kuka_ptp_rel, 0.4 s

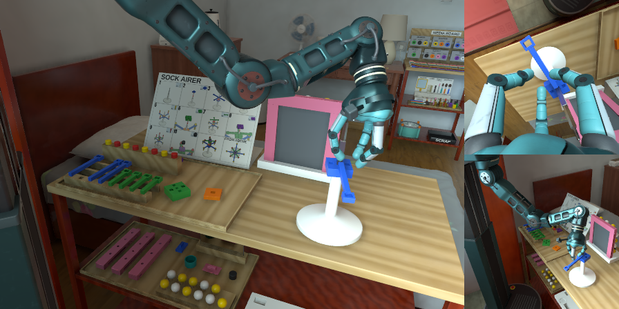R joints 7 40 74 -39 -111 -107, 554 -118 1025, -5 7 -100, 12 99 6, 32, tips 0 -24 152, 21 12 152, -21 12 153. Torso joints 792. Base. Camera 0 -605 1340, 43 80 -42, 89 -46 3

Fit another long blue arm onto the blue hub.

PTP_REL {A1 0.00, A2 -0.38, A3 -0.22, A4 0.15, A5 0.49, A6 0.42}
GRIP(31.9)
SET_torso({t1 -13.7})
